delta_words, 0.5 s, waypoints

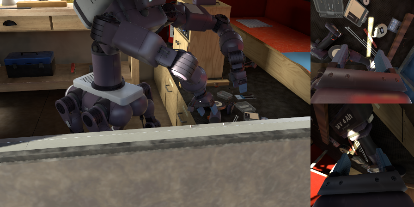R 291 750 1323, 48 88 -5, -72 42 55, 68. L 470 656 1428, 27 96 -4, 15 -8 -99, 72. Camera 883, 1 47 88, 100 -1 0

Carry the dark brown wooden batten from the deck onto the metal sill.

R left 30 down 24 near 123 tipaway 16 cw 24 tipleft 2 L left 11 down 86 near 169 tipaway 3 tipleft 1
